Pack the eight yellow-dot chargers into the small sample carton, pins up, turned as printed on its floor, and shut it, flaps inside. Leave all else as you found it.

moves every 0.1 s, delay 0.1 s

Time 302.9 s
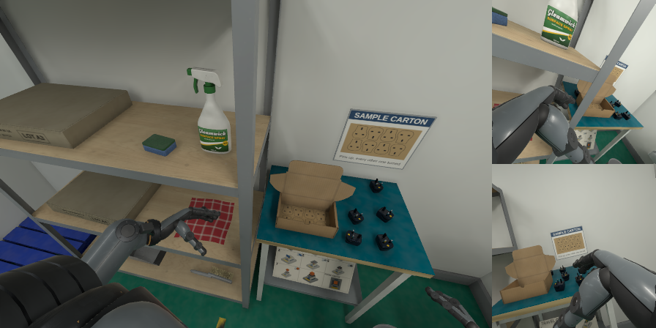C542 R607655284448550569560463571096t517487622i529606624m506607625r482607621e587604161 L473640331584551483483496402096t517513622i529394624m506393625r482393621e410606228 E532541

hold
R500503500 L500503500
R500510500e500509500 L500510500e500509500
R500518500e500518500 L500517500e500518500
R500521500e500522499 L500521500e500522500
R500518500e500520499 L500518500e499521500
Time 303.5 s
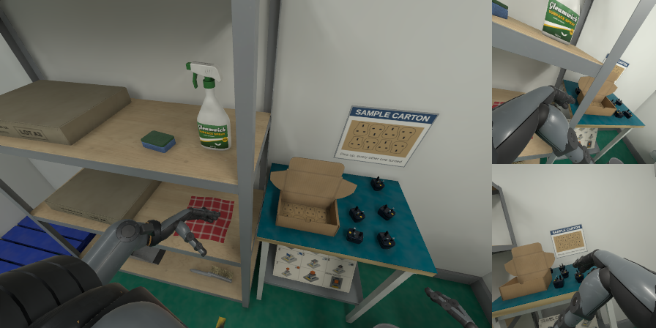C542 R607656284448550569560463571096t517487622i529606623m506607625r482607621e587605161 L473640331584551483483496402096t517513622i529394624m506393625r482393621e410606227 E532541

R500512500e500514499 L500512500e499514500
hold
hold
hold
hold
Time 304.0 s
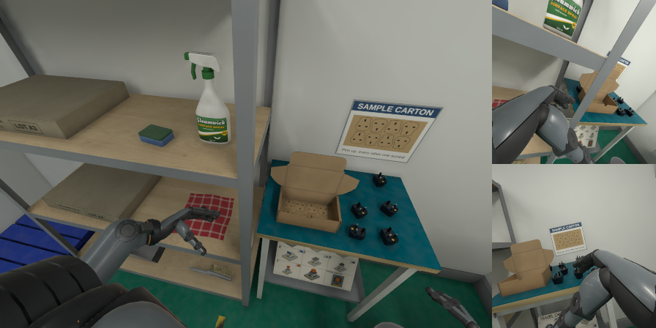C542 R607655284448550569560463571096t517487622i529606623m506607625r482607621e587604160 L473640331584551483483496402096t517513622i529394624m506393625r482393621e410606227 E532541

hold
Rm500499500
Rm500488501r501494501
Rm500457489r503467498
Ri500499500m500442465r505439475
Rm500454455r504444454
Rm500478465r502468450
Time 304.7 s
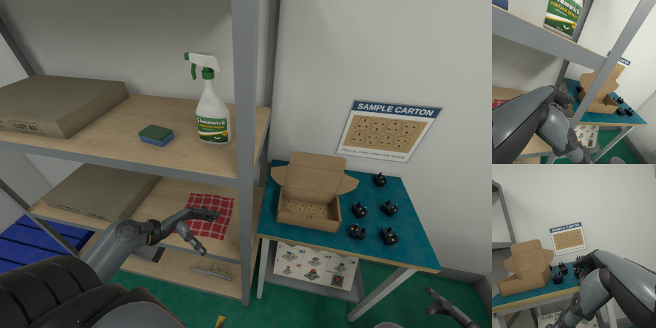C542 R607655284448550569560463571073t517487622i529605624m506549595r487548599e587604161 L473640331584551483483496402096t517513622i529394624m506393625r482393621e410606228 E532541

Rr500491472
Rm500498493
Rm500500495r500500495
hold
Lm500512501r501507501
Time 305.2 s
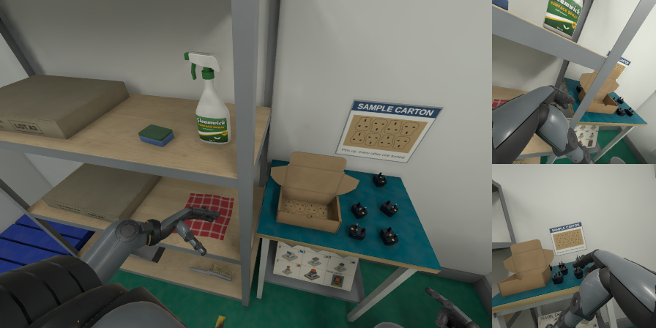C542 R607655284448550569560463571071t517487622i529605624m506544575r487540568e587604161 L473640331584551483483496402096t517513622i529394624m506393625r482393621e410606228 E532541

Lm500543489r503532498
Li500501500m500559465r505561475
Lm500546455r504557450
Lm500522465r502534453
hold
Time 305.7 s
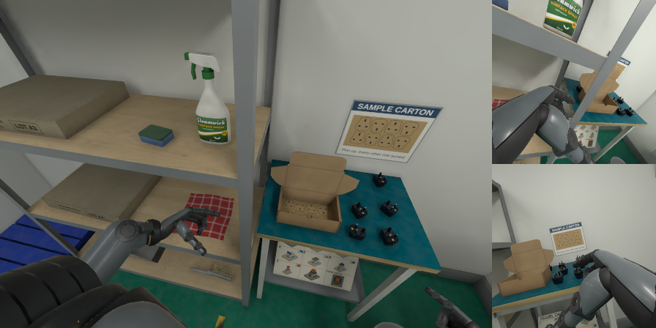C542 R607655284448550569560463571071t517487622i529605624m506544575r487540567e587604161 L473640331584551483483496402072t517513622i529395624m506453587r487458587e410606227 E532541

Lm500502493r500501492
Lm500500495r500500495
R500502502498501500500t500505501i499490501 L501501499499500500500t500495501i499510501r500499495
R501507505494504501500t500510502i499485502 L502503495496501499500t500490502i499515502
R503512509489508502500t500510501i499485501 L504505491492502499500t500490501i499515501
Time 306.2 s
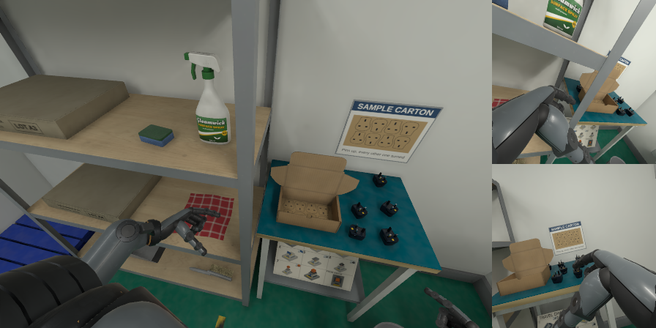C542 R607657285450553569562466571062t517492623i528596625m506544575r487540567e587605161 L474640330584550481482494402062t517508623i528404625m506456575r487460567e410606228 E532541

R504518513485513503500t500512500i499487500 L506507488488503498500t500488500i499513500
R507520514482516503500t500512500i499489500 L507509485486503498500t500488500i499511500
R512516512482518502500t500513500i499488500 L508510484485503499500t500487500i499512500
R517511508483520500500t500514500i499488500 L508510483485503499500t500486500i499512500
R521507503483521499500t500512500i499488500 L509510483484503500500t500488500i499512500
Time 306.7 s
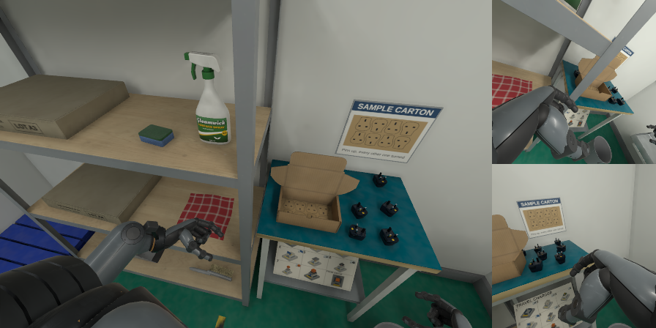C542 R613666291466570562582489556034t517510624i526577625m506544575r487540567e583611165 L478644321584541465477470407034t517490624i526423625m506456575r487460566e407604229 E532541

R523503498483521499500t500510500i499488500 L509511482484502501500t500490500i499512500
R524500494483522499500t500508500i499488500 L509511483483502501500t500492500i499512500
R524497490483522498500t500508500i500494500 L510512482483502502500t500492500i500506500
R523494485483521498500t500509500i500495500e504505514 L511513482483502503500t500491500i500505500
R520492481482518500500t500510500e511500512 L512514482483501504500t500490500
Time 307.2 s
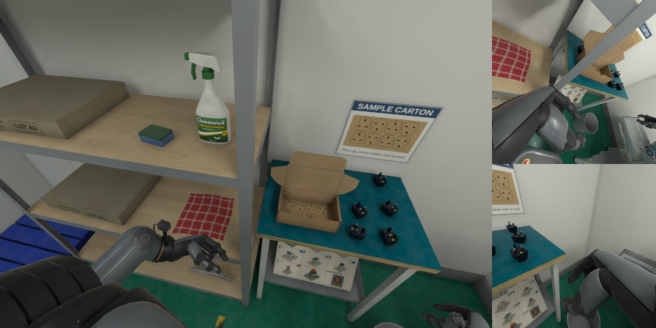C542 R625666287489588546597500523013t517524624i525563625m506544575r487540567e580617172 L483650311582530451475443422013t517476624i525437625m506456575r487460566e405603232 E532541

R517490476480515503500t500505499i499491498m500500499r500500499 L513515482483501506500t500495499i499509498m500500499
R510488472477510506500t499500500i500499500m500499500r500499500 L514517482484500507500t499500500i500501500m500501500
R502488469474503511500t500502500i500501500r500499500 L515520481484499509500t500498500i500499500
R494487469474494515500t501511498i500492497m500500499r500500499 L516520481486499510500t501489498i500508497m500500499r500500499
R487486472478485519500t500501500i500502500m500501500r500501500 L515519482489499510500t500499500i500498500m500499500r500500501
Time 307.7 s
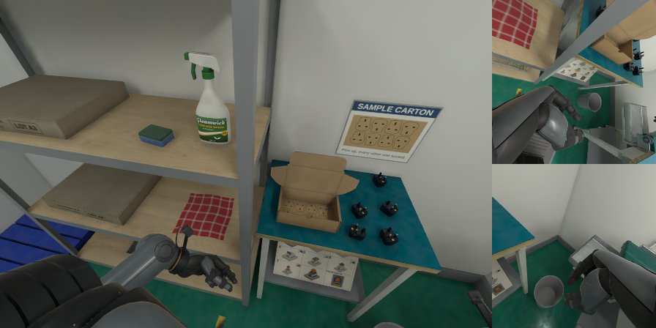C542 R629660271480598508598519507003t517531623i525558624m506543575r487540566e589613177 L491660301578526443485419443003t517469623i525442624m506457575r487460566e404605237 E532541

R482485477483477520500t500500501 L513518484493499510500t500500501r500500501
R480485481488472520500t499497501m500500501r500500501 L512517486496499509500t499503501m500500501r500500501
R480486485493470520500 L511515488498499507500
R481486488498468519500 L510513488500499506500
R483487490503467517500 L510511489502500505500
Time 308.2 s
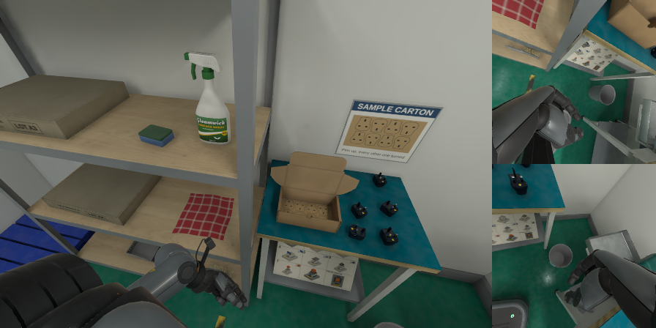C542 R618652260453584473572554544004t517532624i525561625m506544575r487540567e596607175 L497669293575533442498414449004t517468624i525439625m506456575r487460567e407608237 E532541

R484487491507467515500 L509510489503500503500
R486488493510468513500 L508509490504500502500
R487489494513468512500 L507508489505501502500
R488490496515469510500 L506507489506502501500
R489491497517471508500 L506507488506502500500
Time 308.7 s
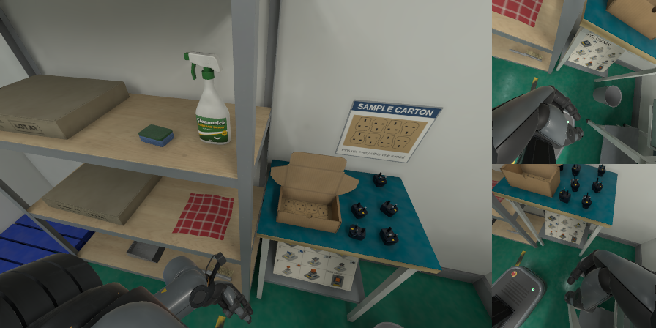C542 R610646256455580461521552583004t517532623i525561625m506544575r487540567e596603170 L501674288572540444501418442004t517468623i525439625m506456575r487460567e409608233 E532541

R489493497519472507500 L507506487507503500500
R490494498521474505500 L506505486508503499500
R491495500523476503500 L505504485508504498500
R492496501525478502500 L504503484509505497500
R492498502526480500500 L503502482510505497500
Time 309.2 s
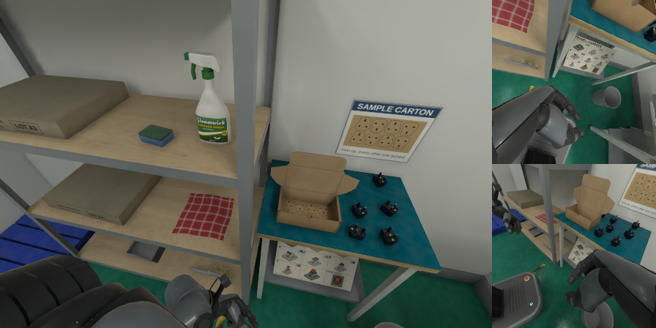C542 R605643256464590477474514596004t517532623i525561625m506544575r487540567e591605166 L504677280570546445495428431004t517468623i525439625m506456575r487460567e410605227 E532541

R493500502527483498500 L503501481511506496500
R495502502528486496500 L502500479512507495500
R496505501529489494500 L500499476514508495500
R497506501526493493500 L499498476514507495500
R499506500520497494500 L499497480511506496500
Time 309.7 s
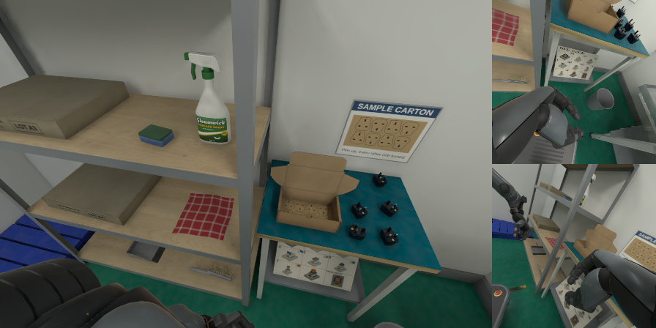C542 R603645259473595518452471583004t516532623i525561625m506544575r487540567e577611161 L505677269567553449480447418004t517468623i525439625m506456575r487460567e407597221 E532541

R501505500512499496500 L498498487507504497500
R501503500505500498500 L499499494
L500500499501500499500
hold
hold
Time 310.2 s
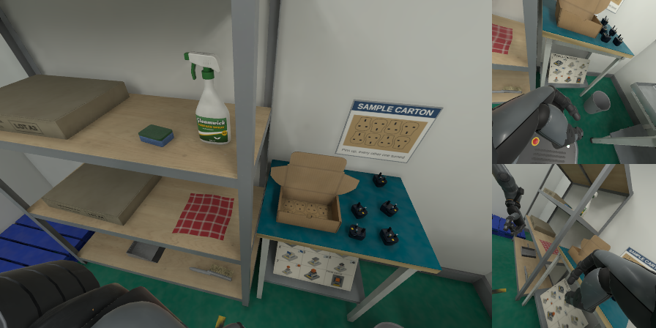C542 R603646259477593528450464579004t516532623i525561625m506544575r487540567e573612160 L504676265567555450475453415004t517468623i525439625m506456575r487460567e405594219 E532541

B502500497
B509500488
R500501501 B519500473
R501502502 B530499457
R502502502 B539498443
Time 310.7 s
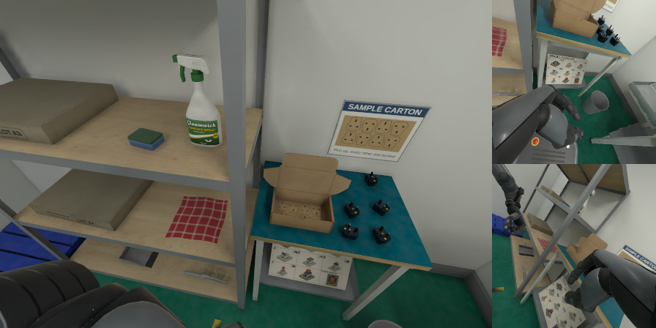C542 R603646259477593528450464579004t516532623i525561625m506544575r487540567e574612161 L505676266567555450475453415004t517468623i525439625m506456575r487460567e406594221 E532541

R503501501 B546497434
B551497430
L501500499 B554496426
B553496426
L501500500 B550496430
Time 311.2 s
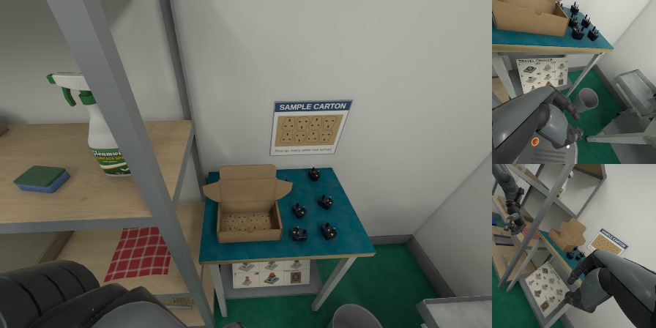C542 R603646258477593528450464579004t516532623i525561625m506544575r487540567e573612159 L504676265567555450475453415004t517468623i525439625m506456575r487460567e405594219 E532541

B546497439
B538498449
B530498460
B520499472
R498499499 B510499488
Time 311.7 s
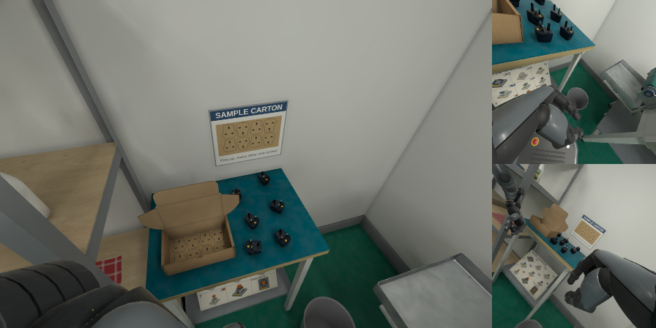C542 R603646258477593528450464579004t516532623i525561625m506544575r487540567e573612159 L504676265567555450475453415004t517468623i525439625m506456575r487460567e404594217 E532541

R498499500 B503499502
B501499512
B503499521
L499500501 B505499531
R501501502 B507500540
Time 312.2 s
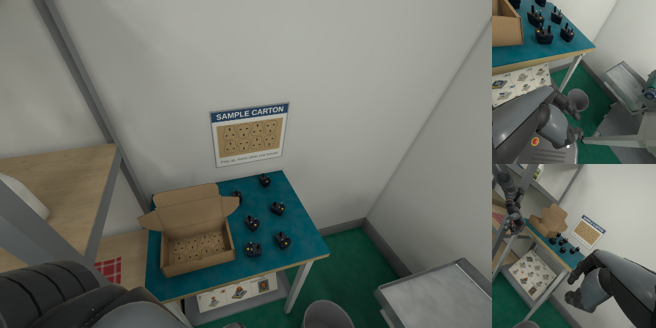C542 R603646259477593528450464579004t516532623i525561625m506544575r487540567e573612160 L504676266567555450475453415004t517468623i525439625m506456575r487460567e405594220 E532541

R500500502500499500500 B508500550
B510500558
B511500565
B512500571
R500501501 B513500577
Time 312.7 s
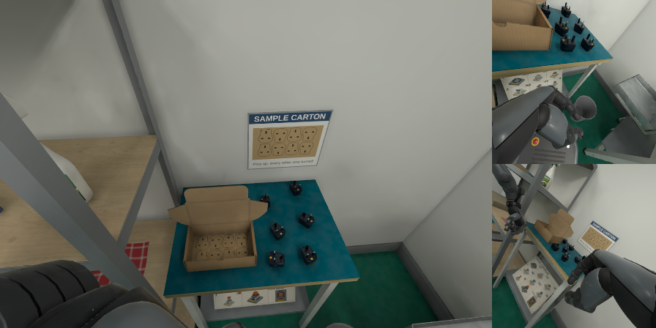C542 R603646259477593528450464578004t516532623i525561625m506544575r487540567e573612160 L504676265567555450475453415004t517468623i525439625m506456575r487460567e405594220 E532541

B514500581
R500500501 B515501585
B515501587
B515501588
B514501586
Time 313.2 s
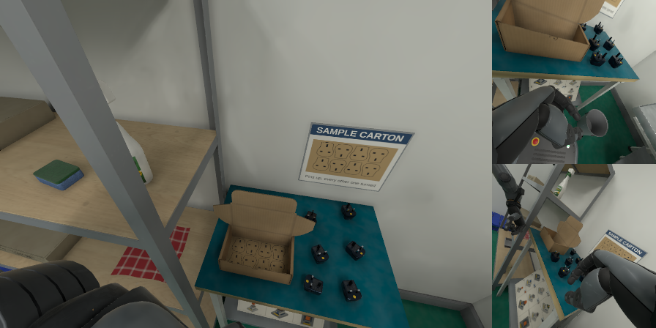C542 R603646259476593528450464578004t516532623i525561625m506544575r487540567e573612160 L504676265567555450475453415004t517468623i525439625m506456575r487460567e405594220 E532541

B514501584
B514501581
B513501577
B512501571
B511500564
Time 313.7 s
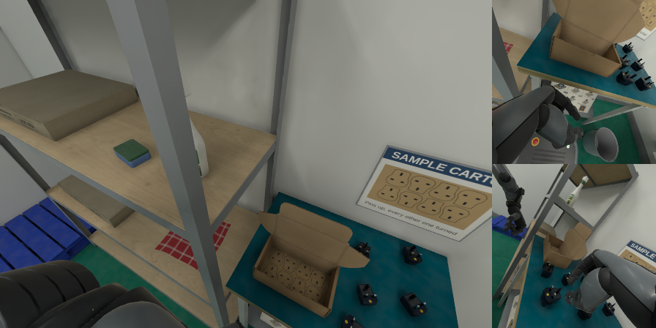C542 R603646259476593528450464578004t516532623i525561625m506544575r487540567e573612160 L504676265567555450475453415004t517468623i525439625m506456575r487460567e405594219 E532541

B510500557
B509500549
R500500499 B508500540
B506500530
B504500520
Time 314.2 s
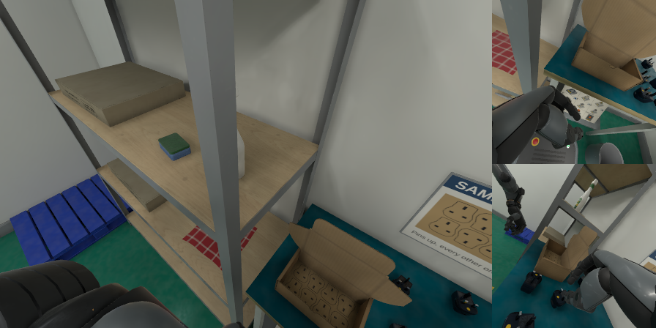C542 R603646259477593528450464578004t516532623i525561625m506544575r487540567e573612160 L504676265567555450475453415004t517468623i525439625m506456575r487460567e405594219 E532541

B502500510
R500499498 L500500499
hold
hold
hold
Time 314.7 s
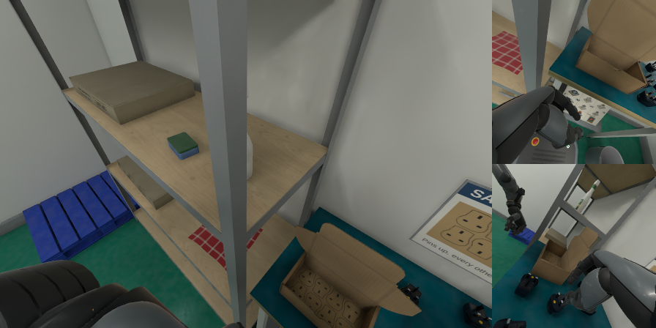C542 R603646259477593528450464578004t516532623i525561625m506544575r487540567e573612160 L504676265567555450475453415004t517468623i525439625m506456575r487460567e405594220 E532541

hold
hold
hold
E491503
E467510
E433520
